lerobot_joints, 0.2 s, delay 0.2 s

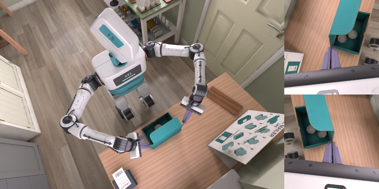R joints 114 38 -107 82 119 -67 -29, 577 -135 967, 21 39 -90, 92 -39 4, 2. L joints 105 43 -92 84 108 -74 -24, 574 153 966, 23 -38 -89, -90 -43 -5, 2. Torso joints 261. Base. Camera 682 -133 1954, -39 14 -91, 53 84 -9
{"right_j1.pos": 114.0, "right_j2.pos": 38.4, "right_j3.pos": -106.5, "right_j4.pos": 81.9, "right_j5.pos": 118.6, "right_j6.pos": -67.0, "right_j7.pos": -28.8, "right_grip.pos": 1, "left_j1.pos": 105.0, "left_j2.pos": 42.7, "left_j3.pos": -92.2, "left_j4.pos": 84.3, "left_j5.pos": 108.2, "left_j6.pos": -73.7, "left_j7.pos": -23.7, "left_grip.pos": 1, "t1.pos": 260.9, "forward.pos": 0.0, "left.pos": 0.0, "turn_left.pos": 0.0}

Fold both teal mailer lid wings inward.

{"right_j1.pos": 119.5, "right_j2.pos": 41.1, "right_j3.pos": -111.3, "right_j4.pos": 95.6, "right_j5.pos": 108.5, "right_j6.pos": -58.9, "right_j7.pos": -0.3, "right_grip.pos": 0, "left_j1.pos": 107.7, "left_j2.pos": 46.2, "left_j3.pos": -95.0, "left_j4.pos": 97.9, "left_j5.pos": 97.9, "left_j6.pos": -67.7, "left_j7.pos": 3.2, "left_grip.pos": 0, "t1.pos": 260.6, "forward.pos": 0.0, "left.pos": 0.0, "turn_left.pos": 0.0}
